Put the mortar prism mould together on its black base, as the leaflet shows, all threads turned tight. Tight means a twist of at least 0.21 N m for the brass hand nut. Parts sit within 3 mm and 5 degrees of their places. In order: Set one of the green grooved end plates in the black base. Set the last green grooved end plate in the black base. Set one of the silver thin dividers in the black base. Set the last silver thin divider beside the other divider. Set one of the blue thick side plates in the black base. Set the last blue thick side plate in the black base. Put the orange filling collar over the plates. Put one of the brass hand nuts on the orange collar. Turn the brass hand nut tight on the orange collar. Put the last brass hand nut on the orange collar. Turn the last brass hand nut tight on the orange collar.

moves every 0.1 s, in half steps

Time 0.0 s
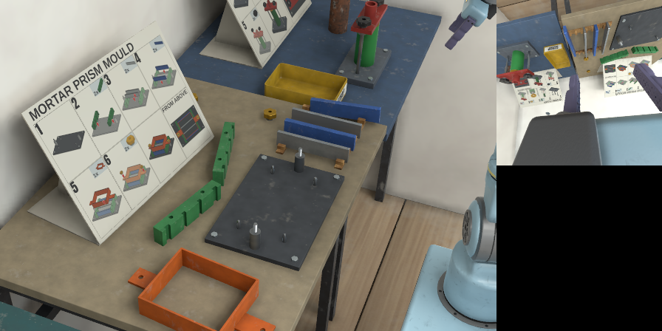C539 R609696611455589509470494405072e621641527

hold
R490504497503496500500
R470512494506492495497
R445522491511484491500
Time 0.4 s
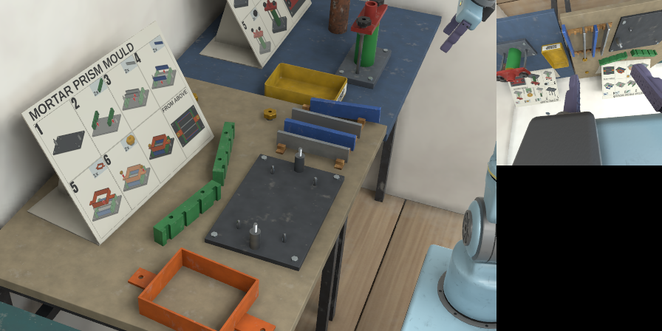C539 R605698610457590510475499403069e621641526

R424532486515478489497
R411538483519472487500
R399542480520468485497
R395542479522466483500
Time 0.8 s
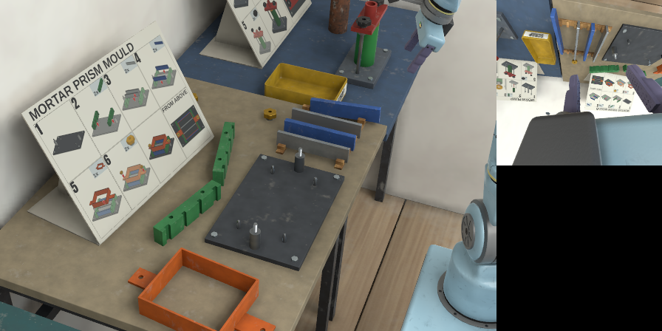C539 R584707606464592514497515401063e617640522

R395542479521462481497
R395542479519460479500
R393544478519460479497
R395544479519460479500
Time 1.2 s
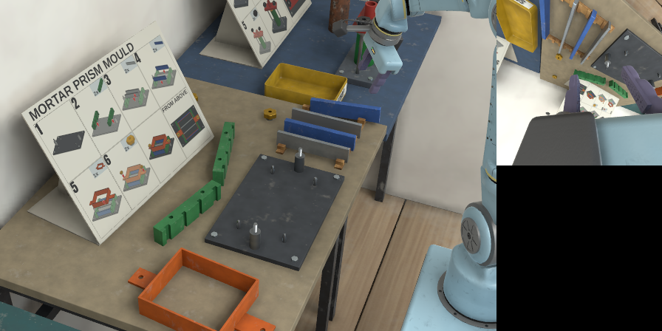C539 R561717601473594520530528409057e612640524

R395544479519456477497
R395544479517456476500
R395544479516458477500
R393544478515456476500e441524549
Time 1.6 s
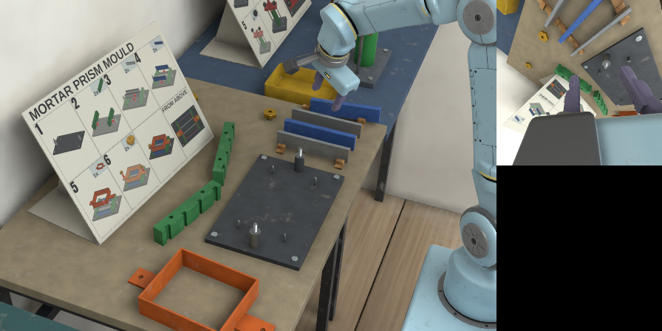C539 R538727597483595525564530429053e602644533

R393544478513456475495
R396544480513458475500
R393546478513458475497
R396544477510460475500
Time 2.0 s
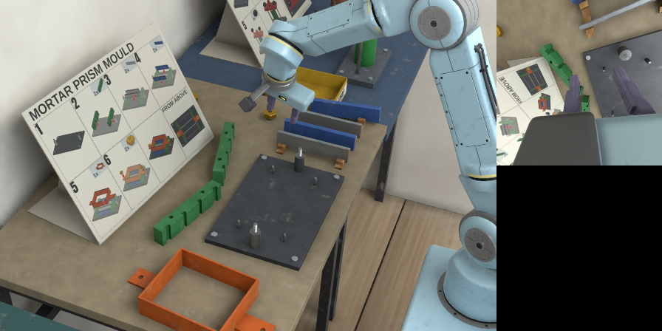C539 R514736592493595530588520456045e585651542

R395546479509462474500
R400546483507464476500
R407546483506466477496
R428540488506474482500
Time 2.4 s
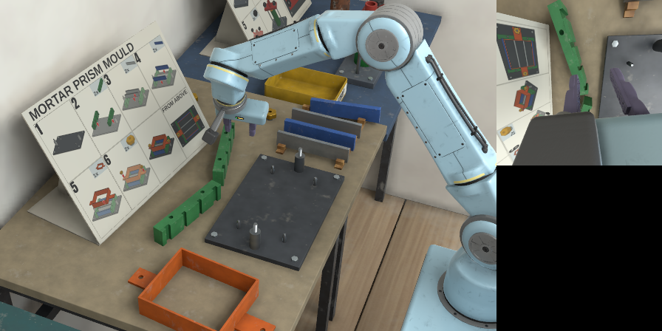C539 R495745589501594534598506480041e564664546

R449534493504484488500
R471524499502490494500
R484516501
R496508502500498500500
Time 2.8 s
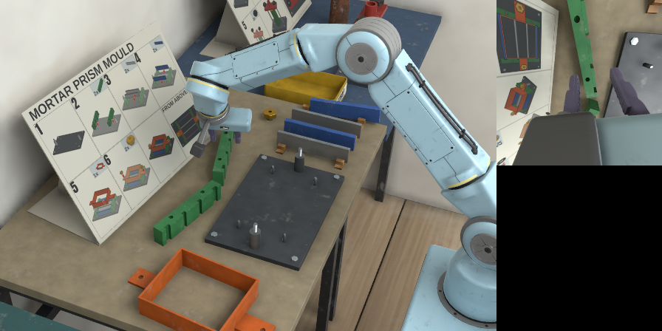C539 R487751588504593535599500489041e556671547

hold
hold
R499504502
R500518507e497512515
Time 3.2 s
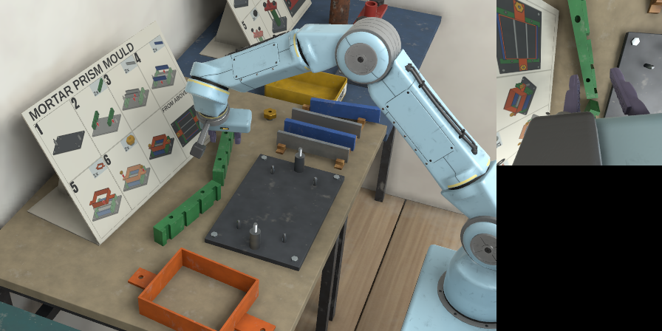C539 R487752588504593535599500489041e555671547

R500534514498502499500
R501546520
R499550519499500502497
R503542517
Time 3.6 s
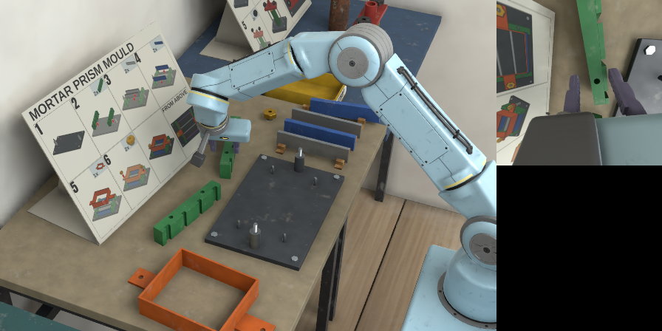C539 R487762592504594534599500488039e553677551

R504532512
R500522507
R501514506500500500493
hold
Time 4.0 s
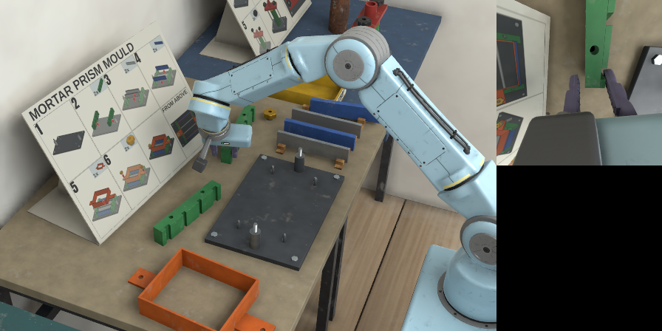C539 R487766594504594535599500488033e552679553

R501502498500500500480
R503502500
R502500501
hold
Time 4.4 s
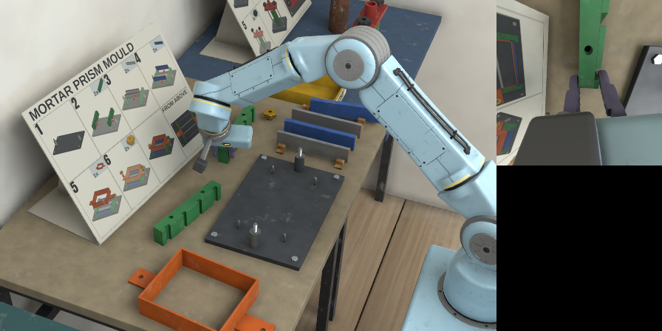C539 R488766594504594535599500488025e552679553

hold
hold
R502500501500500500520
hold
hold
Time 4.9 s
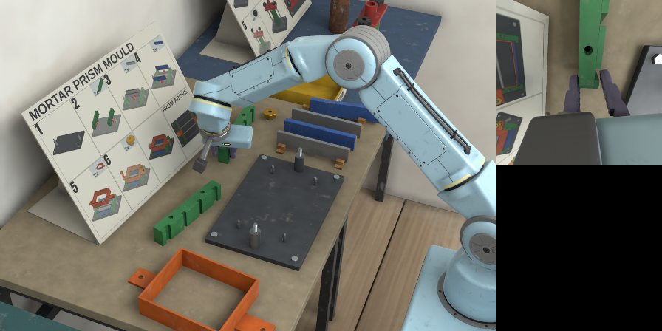C539 R488766594504594535599501488033e552679553

hold
hold
hold
R502500501500502500500
R500496510500516500500
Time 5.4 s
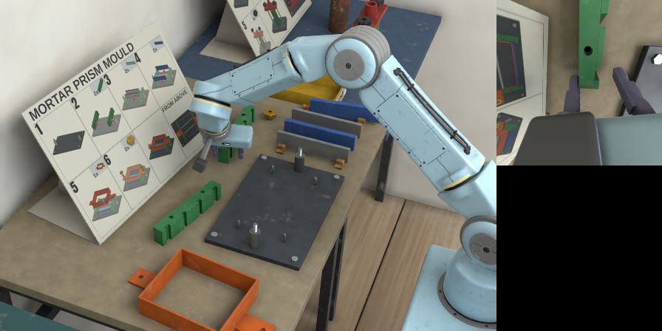C539 R488766594504594535599501487045e552679553

R499494522501528498500
R503494537501530498500
R513496551502524501500
R520498558
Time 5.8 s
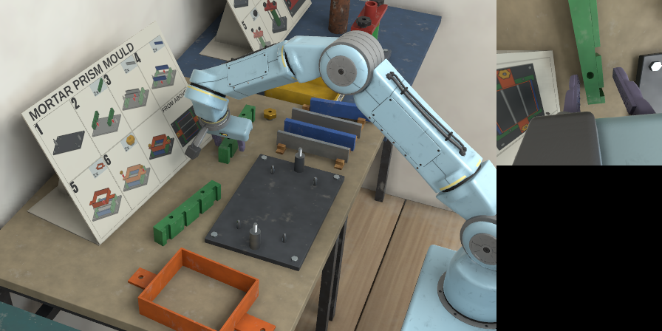C539 R490765603511593534594501466045e550683555

R523500558500504500496
R521502547
R517506532500500500495
R509504519e508504516
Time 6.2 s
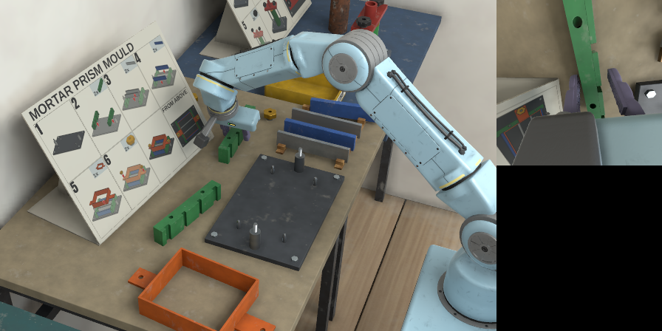C539 R494766612512594533594500466038e552684560

R506502512500500500493
R507502505
R504502501500500500481
R503500500
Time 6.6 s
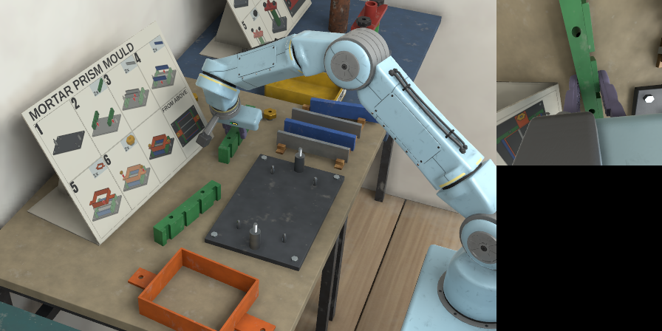C539 R495766613512594533594500466024e553684561

hold
R501500498
hold
hold
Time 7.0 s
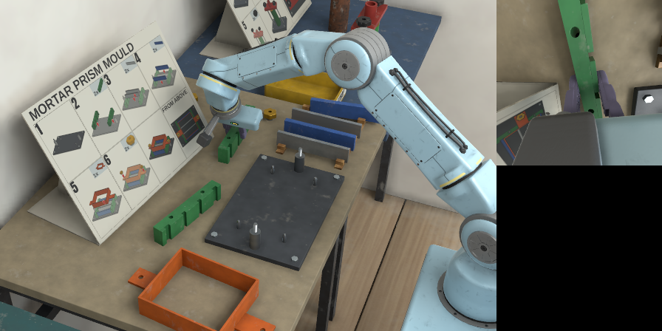C539 R495766613512594533594501466023e553684561

R501478498
R503456492500496500500
R508440461502478501500
R515434420501458498500
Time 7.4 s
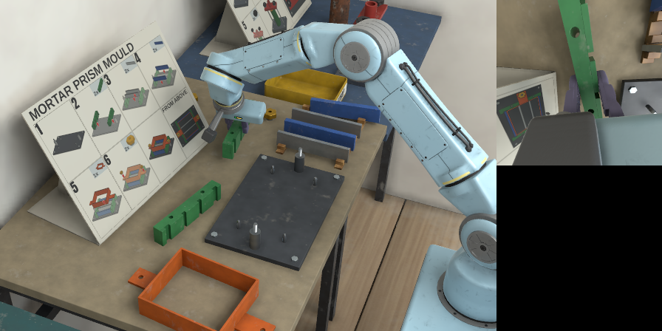C539 R496760610508594534596501473023e557678559

R519448391501446498500
R524466380501440498500e558424450
R526478374501436498500
R526478374500436500500
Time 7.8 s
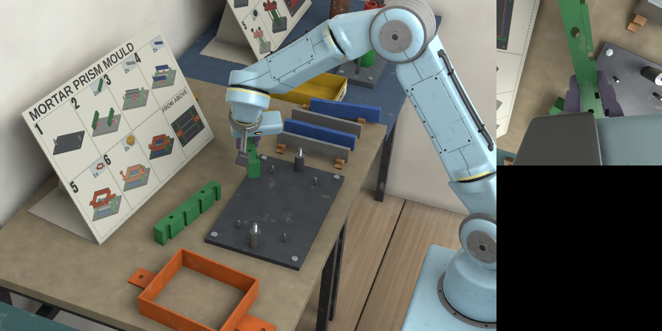C539 R501753581490593534597501524023e569661548

R526478371498436499500
R526482374500436497500
R524482373501436498500
R526484371502436501500
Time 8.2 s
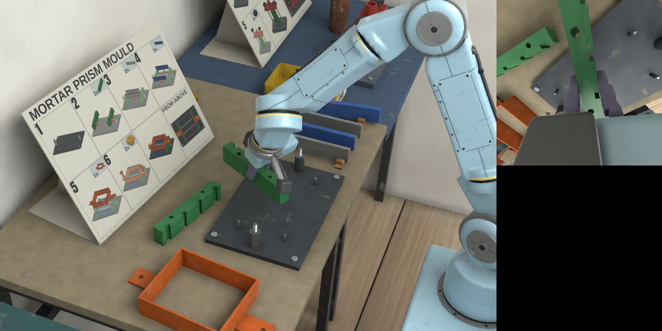C539 R507751553476594525574501568023e580651537

R525490378502438501500
R523498384500442500500e523484477
R518508410500456500500e506494487
R513518443500472500500e494502488
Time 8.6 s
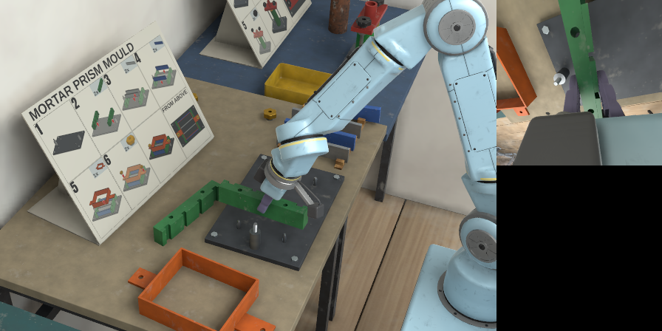C539 R512753531468594514543501590023e585647531

R506516470500486500500
R503508490502494501500
R500500500
hold
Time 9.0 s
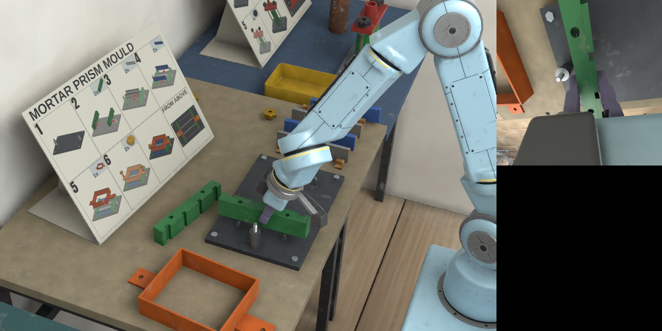C539 R512756529467594513538501592023e583648531

hold
hold
R501496498
R501500498503500502500
R498504499
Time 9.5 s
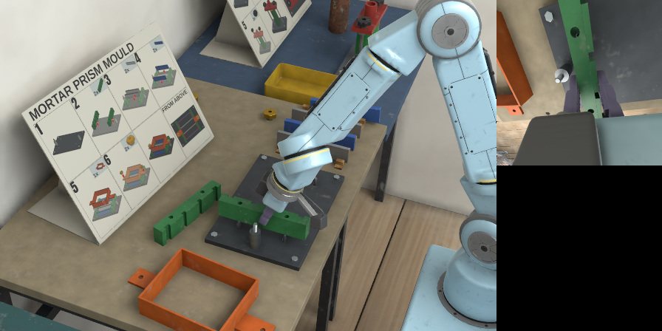C539 R512757529466593514538500592023e582648530

R498504499
R500504500503500500500
R503504500
R503504500
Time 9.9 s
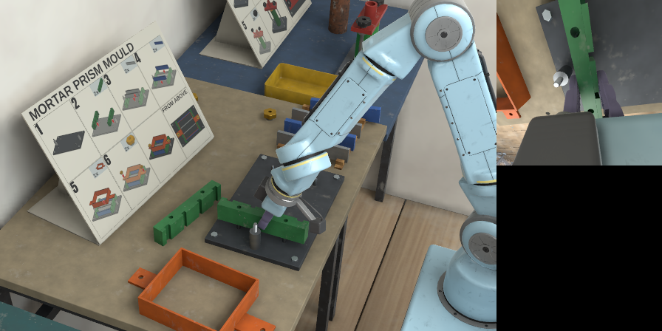C539 R512759529467593514538500592023e580649530

R502504501
R501502498
R501504498
R501504498
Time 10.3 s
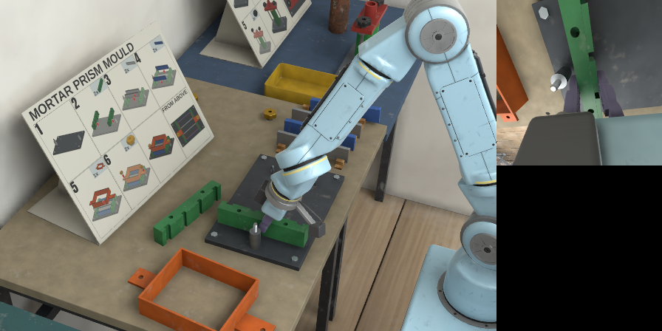C539 R512761529467593514538500592023e578650529

R503504500
R503504500
R501504498
R501502498
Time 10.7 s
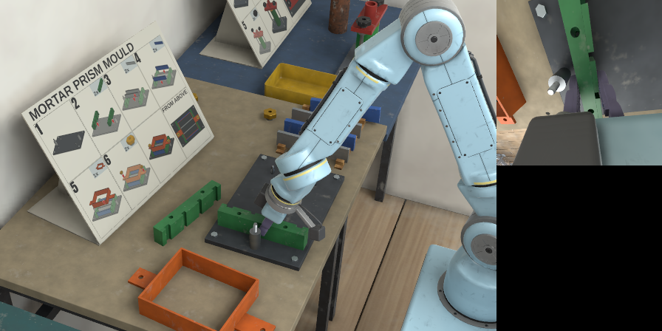C539 R512763529467593514538499592023e576651529

hold
hold
R501504498500500500512
R500500497
hold
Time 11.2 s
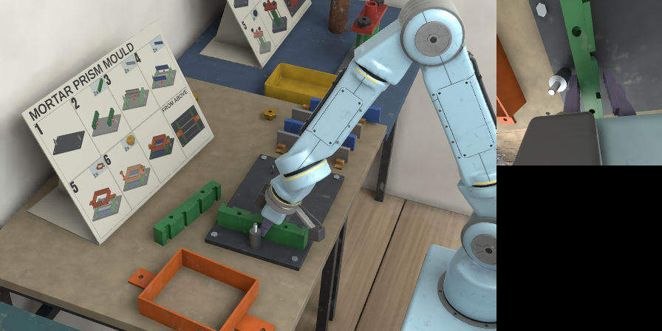C539 R511763528467593514538500592036e576651529

hold
hold
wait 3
R506484499
R511466495
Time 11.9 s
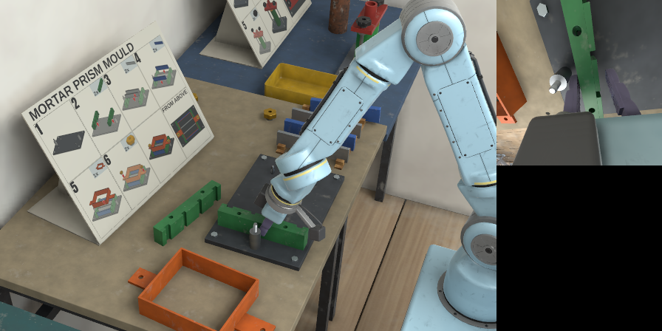C539 R512762528467593514538499592035e577650528

R517450493
R516442494500494500500
R498446506500478500500
R476460517500462500500
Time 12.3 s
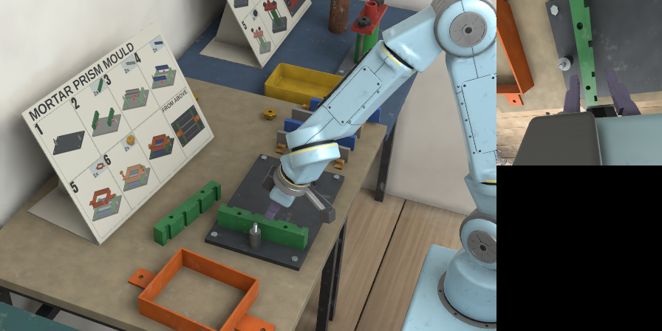C539 R514750527465593512531499595035e589646528

R463472525498452499503
R450484533500440500500
R439498540500430500504e479560630
R435510542500430500500e468580634
